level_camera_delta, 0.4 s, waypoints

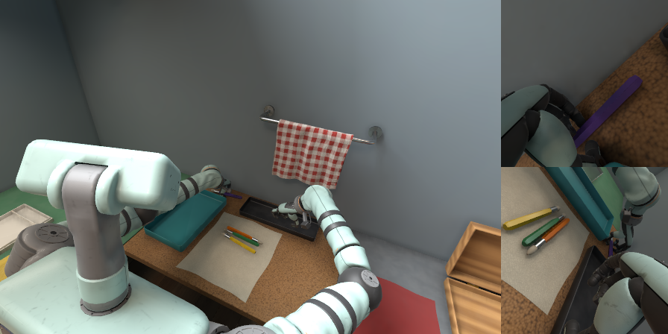R 150 679 674, 7 99 13, -84 -1 55, 30, tips 13 10 91, 13 69 91, 5 36 62. L -85 760 916, 2 100 4, -33 4 -94, 11, tips 14 -22 90, 15 -55 92, 5 -37 62. Base. Camera 1559, 2 55 84, 100 -4 0

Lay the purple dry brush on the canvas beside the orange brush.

R501502503500501500499t500500500i500500500m500500500 L501506503496500502495t500499500i501504500m500500500 B500500500
